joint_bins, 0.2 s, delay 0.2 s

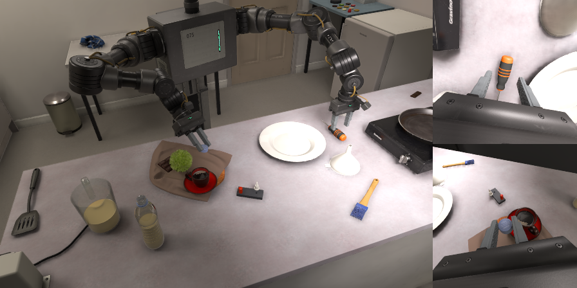R joints 105 49 -118 137 -50 -53 -37, 533 -253 136, 75 14 -64, 29 -95 13, 29. L joints 100 19 -128 54 -66 28 -64, 667 318 61, 0 0 -100, -21 -98 0, 55. Torso joints 780. Base. Camera 1281 -618 796, -69 38 -62, 53 85 -6

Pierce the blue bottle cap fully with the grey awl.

121 111 130 130 138 126 119 60 127 128 127 127 129 129 127 127 128 128 128 128
